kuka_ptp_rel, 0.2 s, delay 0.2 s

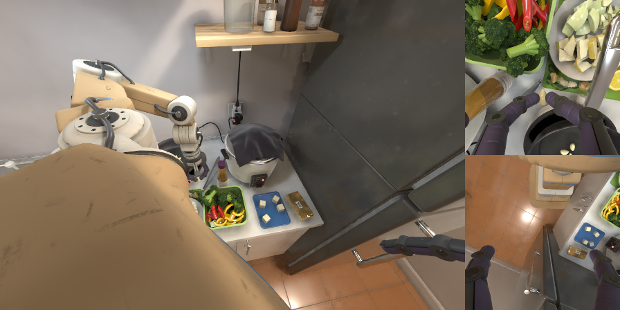R joints 156 8 -113 114 -46 54 115, 260 -83 473, 0 0 -100, 0 100 0, 126, tips 0 -74 146, 0 74 147. L joints 84 95 -111 133 -70 -18 112, 164 457 158, -1 0 -100, -98 22 1, 7, tips 0 12 146, 0 -11 147. Torso joints 695. Base. Head 54 47. Camera 59 68 704, 40 55 -73, 81 -58 0

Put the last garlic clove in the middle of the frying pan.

R: PTP_REL {A1 -0.02, A2 0.00, A3 -0.05, A4 -0.03, A5 0.00, A6 -0.01, A7 -0.06}
L: PTP_REL {A1 -0.03, A2 4.06, A3 0.03, A4 -5.06, A5 1.59, A6 1.85, A7 -0.35}
L: GRIP(0.0)
